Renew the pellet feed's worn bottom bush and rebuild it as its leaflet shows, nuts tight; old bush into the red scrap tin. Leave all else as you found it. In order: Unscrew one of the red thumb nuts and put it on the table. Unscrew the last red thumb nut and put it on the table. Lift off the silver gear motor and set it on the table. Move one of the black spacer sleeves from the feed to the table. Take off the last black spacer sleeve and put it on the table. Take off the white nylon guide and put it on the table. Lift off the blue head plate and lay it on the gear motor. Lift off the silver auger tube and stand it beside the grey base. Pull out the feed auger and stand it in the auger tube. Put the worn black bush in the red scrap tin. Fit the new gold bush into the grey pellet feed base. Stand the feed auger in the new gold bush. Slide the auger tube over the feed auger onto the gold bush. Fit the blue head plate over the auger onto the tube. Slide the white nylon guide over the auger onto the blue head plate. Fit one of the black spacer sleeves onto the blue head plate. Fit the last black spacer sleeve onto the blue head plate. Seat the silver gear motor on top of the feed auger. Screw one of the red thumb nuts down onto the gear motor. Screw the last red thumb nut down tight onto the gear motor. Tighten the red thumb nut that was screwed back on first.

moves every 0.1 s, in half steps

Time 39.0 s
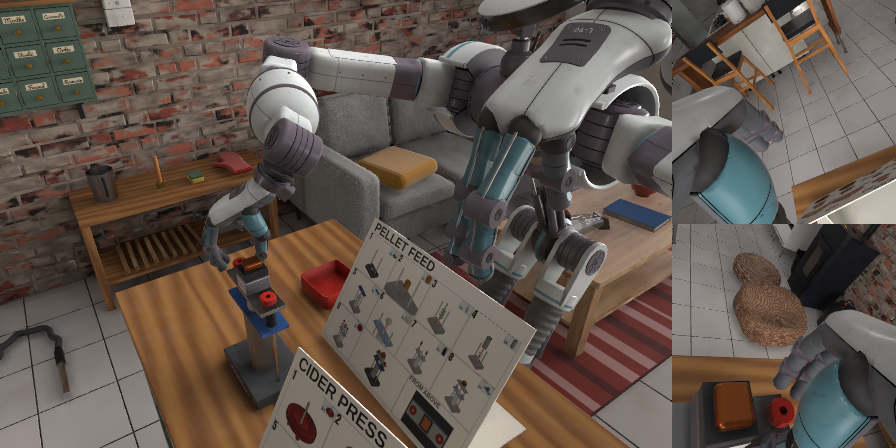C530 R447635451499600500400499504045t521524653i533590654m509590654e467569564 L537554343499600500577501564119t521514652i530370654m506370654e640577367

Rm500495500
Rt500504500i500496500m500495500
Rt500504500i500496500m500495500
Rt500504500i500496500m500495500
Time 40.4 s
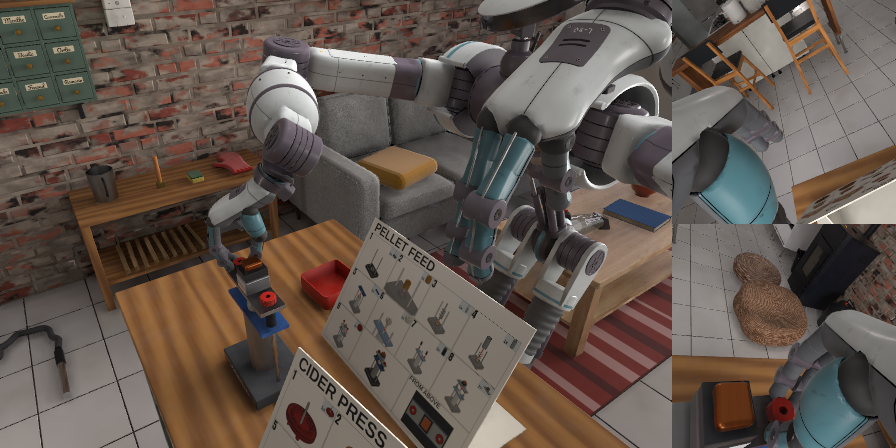C530 R447635451499600500400499504019t522536653i534576654m509574654e467569564 L537554343499600500577501564119t521514652i530370654m506370654e640577367

R499500498500490500500t501518495i499491497m499491497
R499498498499478498500
R500498500499458498500t502517495
R500500500500442500500
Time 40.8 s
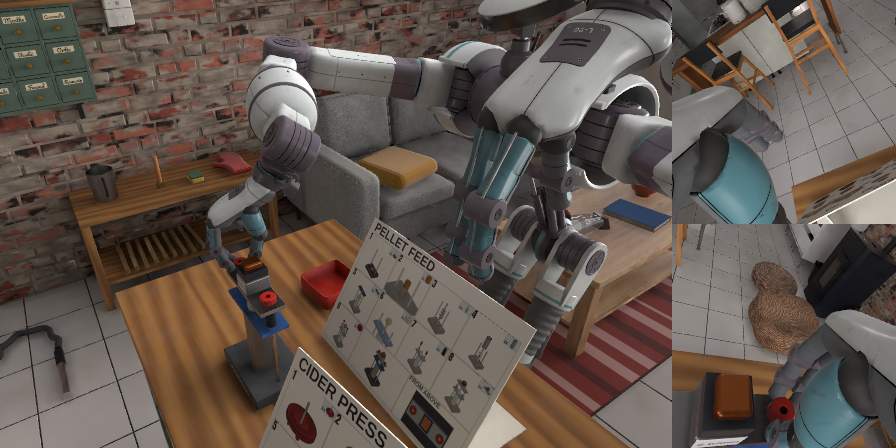C530 R447635451500600500401500488018t521536653i534576654m509574654e466569569 L536554343499600500577501564119t521514652i530370654m506370654e640577367

R500498500500436500500
R500498500500434500500
R500500500498434499500e498512561
R501500502498432499500
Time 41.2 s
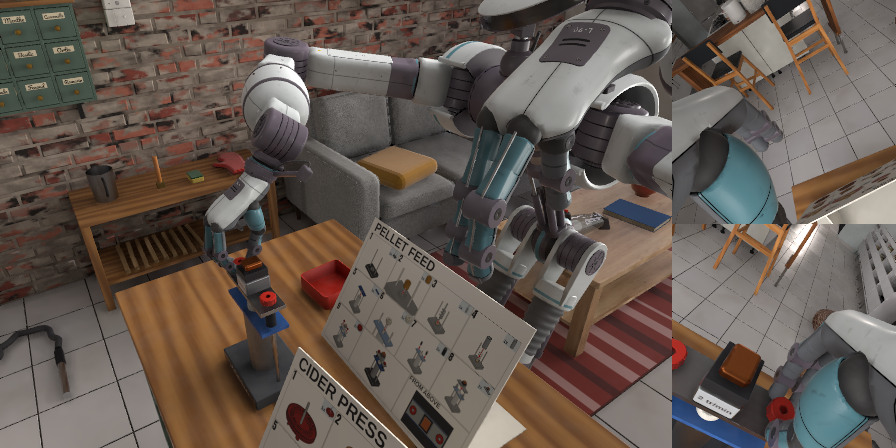C530 R447635451499600501417500445018t522536653i534576654m509573654e465571580 L536554343499600500577501564119t521514652i530370654m506370654e640577367

R502500501499432498500
R502500501499436498500
R502500501499450498500
R502500501498466499500
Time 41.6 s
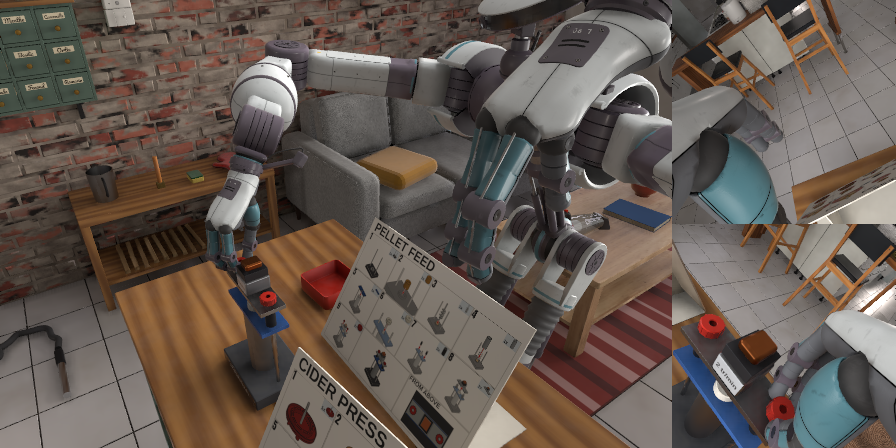C530 R447635451499600501448500414018t522537653i534576654m509574655e465574588 L536554343499600500577501564119t521514652i530370654m506370654e641577367

R502498501499482498500
R502494501
R502492501
R502490501
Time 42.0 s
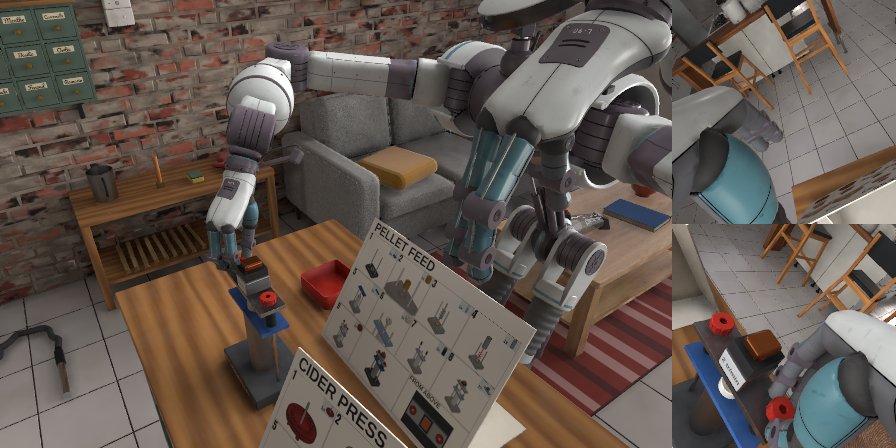C530 R447635451499600500455500410018t522537653i534577654m509574655e465575589 L536554343499600500577501564119t521514652i530370654m506370654e641577367

hold
hold
Rt501508498i499495499m500496498
Rt499500500i500499500m500499500
Rt500499500i500501500m500501500
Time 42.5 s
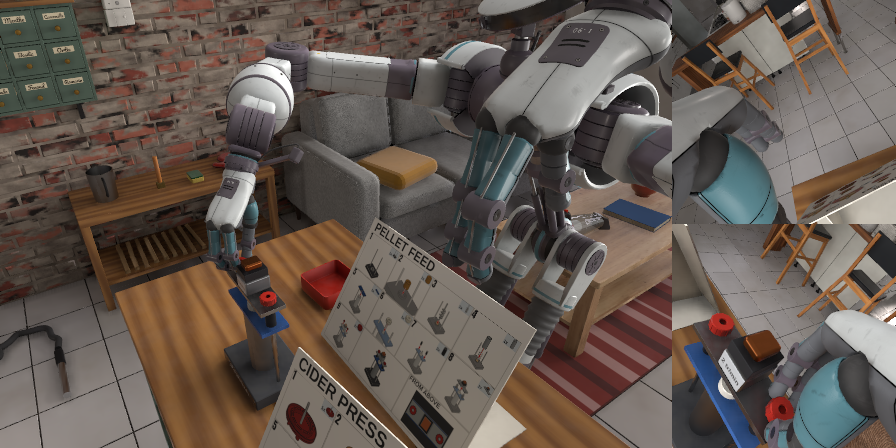C530 R447634451499600500455500411020t522536653i535578655m509575655e465575589 L536554343499600500577501564119t521514652i530370654m506370654e641577367

hold
Rt500499499i500501499m500500499
Rt500499500m500500499
Rt500495500i500505500m500504499
Rt500492501i499509500m500512499
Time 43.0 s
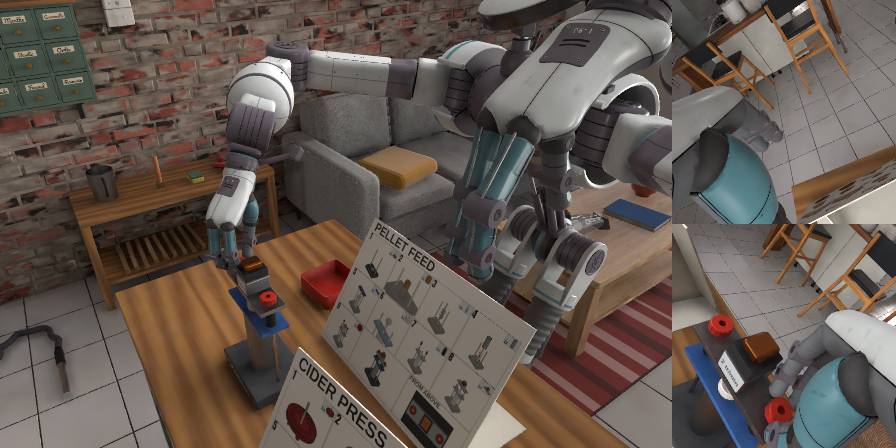C530 R447634451500600500455500411024t522534653i535580654m509577655e465575589 L536554343499600500577501564119t521514652i530370654m506370654e641577367

Rm500515499
Rt500497500i499504500m500508500
Rm500501500
hold
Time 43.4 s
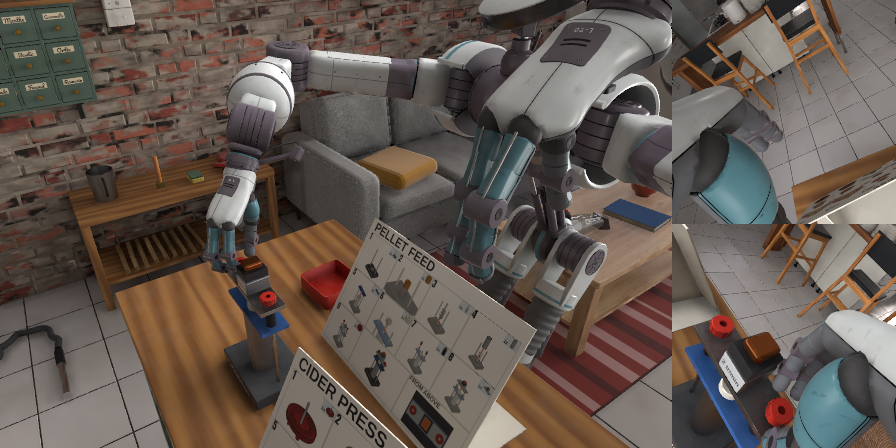C530 R447633451500600500455500411040t522528653i533588654m509589654e465575589 L537554343499600500577501564119t521514652i530370654m506370654e641577367

R500504500499506498500
R500508500500518500500t499500500
R500508500500536500500
R500502500498558501500e502476477
